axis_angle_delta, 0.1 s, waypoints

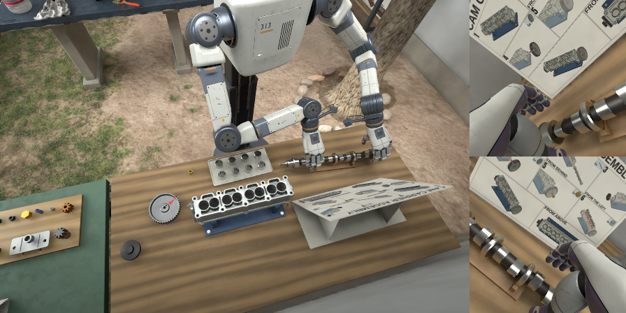R 426 71 87, 0 6 -100, 99 -17 -1, 74, tips 15 2 124, 21 92 125, 4 92 125, -12 92 122, -27 93 108. L 514 311 88, 3 25 -97, -99 13 0, 72, tips 15 -3 125, 21 -90 125, 4 -90 125, -12 -91 122, -28 -92 108. Base. Camera 721 -444 950, -44 22 -87, 44 90 1

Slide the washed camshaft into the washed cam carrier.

right position: 0.0 -0.1 -1.2; rotation: 0.85 -0.48 -0.22 0.8; gripper: 7.5; thumb: 0.0 0.0 0.0; index: 0.0 -0.1 0.0; middle: 0.0 0.0 0.0; ring: 0.0 0.0 0.0; little: 0.0 0.1 0.0
left position: -0.1 -0.1 -1.2; gripper: 7.2; thumb: 0.0 -0.1 0.0; index: 0.0 0.0 0.0; middle: 0.0 0.1 0.0; ring: 0.0 0.0 0.0; little: 0.0 0.0 0.0
base: 0.0 0.0 0.0
